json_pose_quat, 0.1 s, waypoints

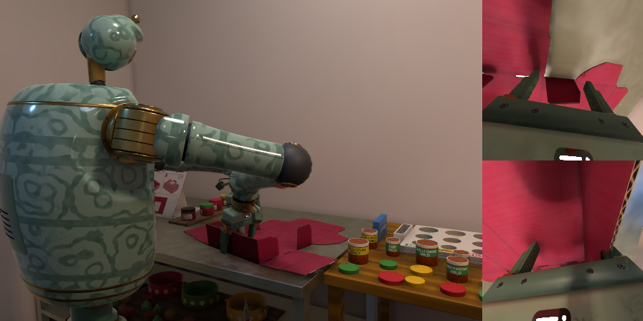R 420 -45 875, 1 26 -97, -100 -7 -2, 96. L 551 61 896, 25 1 -97, 97 7 25, 87. Base. Camera -266 -974 1273, 60 79 -12, 79 -61 -4
{"right": {"position": [0.420, -0.045, 0.875], "rotation": [0.098, -0.727, 0.674, 0.087], "gripper": 0.096}, "left": {"position": [0.551, 0.061, 0.896], "rotation": [0.089, 0.675, 0.728, 0.086], "gripper": 0.087}, "base": [0.000, 0.000, 0.000]}

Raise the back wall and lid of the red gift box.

{"right": {"position": [0.420, -0.044, 0.869], "rotation": [0.085, -0.728, 0.673, 0.101]}, "left": {"position": [0.544, 0.052, 0.895], "rotation": [0.087, 0.666, 0.736, 0.083], "gripper": 0.086}}
